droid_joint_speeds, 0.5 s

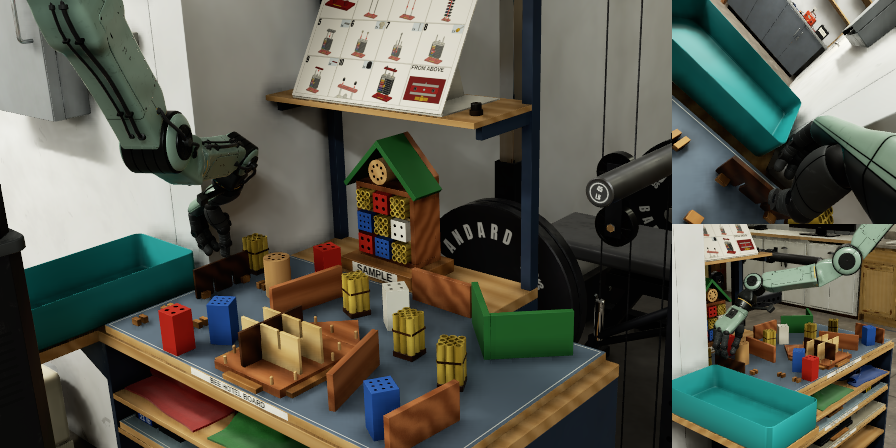R joints -32 29 49 33 -56 -78, 570 419 813, 17 1 -98, -5 100 0, 24, tips 20 35 148, 31 77 150, 9 77 150, -14 48 80. Torso joints 767. Base. Camera -470 -1147 1473, 63 71 -32, 73 -68 -6

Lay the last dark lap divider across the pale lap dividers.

[0.01, 0.08, -0.34, 0.12, 0.21, -0.20, 0.79, 0.000, 0.000, 0.000, 0.000, 0.000, 0.000, 0.000, 0.000, 0.000, 0.000, 0.000, 0.000, 0.000, 0.000, 0.000, 0.000]
